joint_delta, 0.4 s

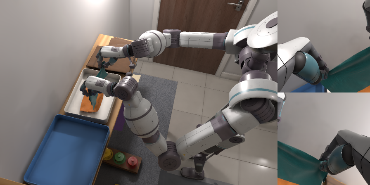R joints 75 15 -55 102 14 -90 58, 777 87 535, 43 6 -90, 90 0 43, 0, tips 19 48 154, 30 63 155, 5 63 155. L joints 51 26 -9 110 25 -85 18, 780 271 537, 43 -7 -90, -90 0 -44, 0, tips 20 -48 153, 29 -58 153, 6 -61 153. Torso joints 569. Base. Camera 420 898 1522, 10 -57 -82, -97 -23 4

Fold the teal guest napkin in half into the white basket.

R511483505406509565476500t507535486i499478490m502489494 L538481477404490544476500t505472489i499517492m501508496 B500500500
